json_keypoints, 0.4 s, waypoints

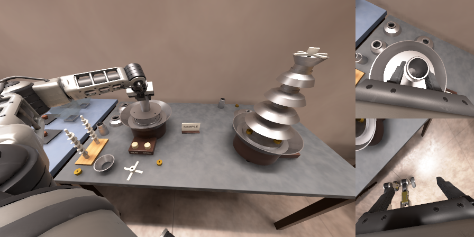R 388 -308 307, 0 0 -100, 0 -100 0, 110. L 490 480 228, 47 44 -76, 68 -73 0, 46. Base. Head 31 38. Camera 114 45 521, 67 41 -61, 52 -85 0
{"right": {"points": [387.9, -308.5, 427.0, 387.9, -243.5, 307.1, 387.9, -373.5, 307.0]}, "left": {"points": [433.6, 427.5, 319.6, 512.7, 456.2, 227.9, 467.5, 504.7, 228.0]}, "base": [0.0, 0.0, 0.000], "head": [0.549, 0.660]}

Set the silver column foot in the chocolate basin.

{"right": {"points": [387.8, -308.8, 427.0, 387.8, -243.7, 307.1, 387.8, -373.7, 307.0]}, "left": {"points": [433.3, 427.5, 291.8, 509.1, 460.1, 200.2, 470.7, 501.2, 200.4]}}
